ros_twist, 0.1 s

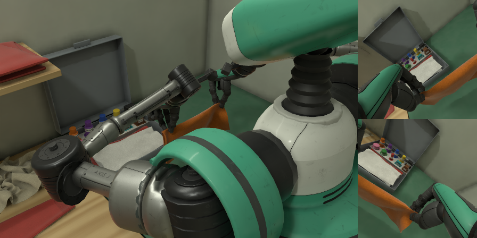R 458 -247 204, 0 4 -100, 100 6 1, 2, tips 15 29 125, 24 46 124, 7 48 126, -10 43 56, -22 41 51. L 458 -46 203, 0 -4 -100, -100 3 0, 0, tips 15 -30 124, 24 -46 124, 6 -45 124, -10 -43 56, -22 -42 51. Base. Camera -194 457 789, 63 -53 -56, -64 -77 0

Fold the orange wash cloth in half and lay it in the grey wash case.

right_twist: {linear: {x: 0.037, y: 0.099, z: 0.004}, angular: {x: 0.05, y: 0.04, z: 0.00}}
right_gripper: {position: 0.000}
right_thumb: {thumb_x: 0.000, thumb_y: 0.000, thumb_z: 0.000}
right_index: {index_x: 0.000, index_y: 0.000, index_z: 0.000}
right_middle: {middle_x: 0.000, middle_y: 0.000, middle_z: 0.000}
right_ring: {ring_x: 0.000, ring_y: 0.000, ring_z: 0.000}
right_little: {little_x: 0.000, little_y: 0.000, little_z: 0.000}
left_twist: {linear: {x: 0.032, y: 0.097, z: 0.008}, angular: {x: -0.01, y: -0.02, z: 0.03}}
left_gripper: {position: 0.000}
left_thumb: {thumb_x: 0.000, thumb_y: 0.000, thumb_z: 0.000}
left_index: {index_x: 0.000, index_y: 0.000, index_z: 0.000}
left_middle: {middle_x: 0.000, middle_y: 0.000, middle_z: 0.000}
left_ring: {ring_x: 0.000, ring_y: 0.000, ring_z: 0.000}
left_little: {little_x: 0.000, little_y: 0.000, little_z: 0.000}
cmd_vel: {linear: {x: 0.000, y: 0.000}, angular: {z: 0.00}}
